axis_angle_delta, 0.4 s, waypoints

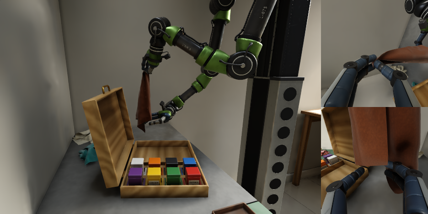R 520 -71 114, 85 50 -18, 50 -86 0, 45, tips 0 -32 146, 12 30 147, -12 30 147. L 528 -59 402, 31 -85 -43, -15 41 -90, 0, tips 0 3 146, 12 -4 147, -12 -4 147. Base. Camera 530 827 399, -8 -97 -22, -100 9 0

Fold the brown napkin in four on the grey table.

right position: 0.0 0.0 0.0; gripper: 4.5; thumb: 0.0 0.0 0.0; index: 0.0 0.1 0.0
left position: 0.0 0.0 0.0; thumb: 0.0 -1.7 -0.9; index: 0.0 1.5 -0.8; middle: 0.0 1.3 -0.6
base: 0.0 0.0 0.0
